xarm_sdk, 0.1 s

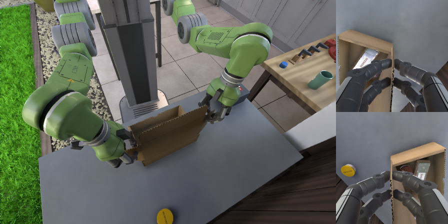R 628 -130 988, 4 25 -97, -99 16 0, 0, tips 18 -7 146, 18 6 146, -18 7 146, -18 -6 146. L 584 159 987, 12 -22 -97, 89 46 1, 0, tips 18 7 146, 18 -6 146, -18 -7 146, -18 6 146. Base. Camera 799 -74 1449, -50 18 -85, 31 95 2
right.set_servo_cartesian([627.6, -129.6, 987.9, -179.8, 14.9, -99.2])
right.set_gripper_position(0)
right.move_thumb(18.4, -7.1, 146.1)
right.move_index(18.4, 6.4, 145.7)
right.move_middle(-18.4, 7.1, 145.9)
right.move_ring(-18.4, -6.4, 145.6)
left.set_servo_cartesian([583.8, 159.3, 987.1, 179.5, 14.7, 117.0])
left.set_gripper_position(0)
left.move_thumb(18.2, 7.2, 146.1)
left.move_index(18.4, -6.3, 146.0)
left.move_middle(-18.4, -7.3, 146.4)
left.move_ring(-18.4, 6.2, 145.9)
base.move(0.0, 0.0, 0.0)

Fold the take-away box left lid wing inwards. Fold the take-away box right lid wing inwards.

right.set_servo_cartesian([618.7, -127.0, 986.9, -179.4, 15.3, -112.0])
right.move_thumb(18.4, 5.5, 139.8)
right.move_index(18.4, -11.5, 136.5)
right.move_middle(-18.4, -11.0, 136.6)
right.move_ring(-18.4, 11.1, 136.6)
left.set_servo_cartesian([575.1, 154.0, 986.8, 179.6, 15.3, 130.2])
left.move_thumb(18.3, -6.7, 140.0)
left.move_index(18.4, 11.9, 136.4)
left.move_middle(-18.4, 11.8, 136.4)
left.move_ring(-18.4, -10.5, 137.0)
